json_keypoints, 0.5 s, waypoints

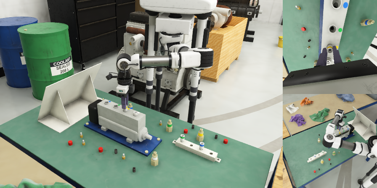R 680 -125 192, 0 -1 -100, -100 -7 0, 19. Base. Camera 1612 250 809, -83 -26 -48, -30 95 1
{"arm": {"points": [680.4, -124.4, 311.6, 699.7, -123.8, 191.5, 660.3, -126.6, 191.6]}, "base": [0.0, 0.0, 0.000]}

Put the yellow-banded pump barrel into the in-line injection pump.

{"arm": {"points": [680.1, -124.6, 297.1, 690.0, -124.5, 177.1, 669.7, -125.9, 177.1]}}
